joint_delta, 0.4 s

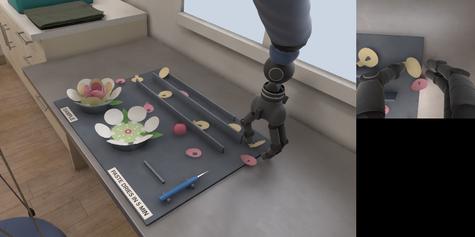R joints 60 73 -95 78 -54 -2 -154, 590 -767 32, 0 0 -100, -36 -93 0, 51, tips 0 -37 177, 15 36 178, -15 36 178. Torso joints 922. Base. Camera -132 -900 634, 69 41 -60, 53 -85 3

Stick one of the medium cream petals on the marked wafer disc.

R500496502505499495507492t500505500i500495500m500495500 B500500500
